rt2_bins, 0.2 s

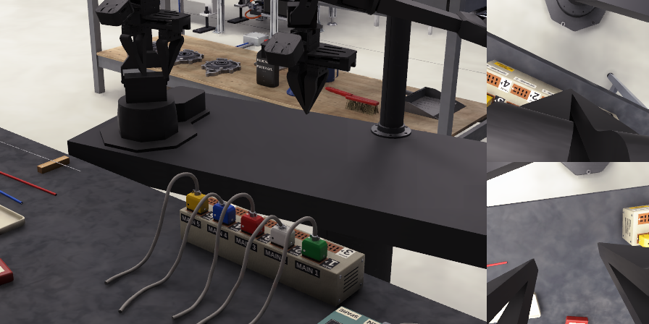R 303 -274 257, 2 3 -100, 7 100 3, 47. L 288 15 231, -1 -1 -100, 0 100 -1, 0. Camera 1427 526 678, -80 -44 -40, -48 88 -1

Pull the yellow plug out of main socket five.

0 132 149 111 128 120 120 73 136 133 122 120 122 123 255
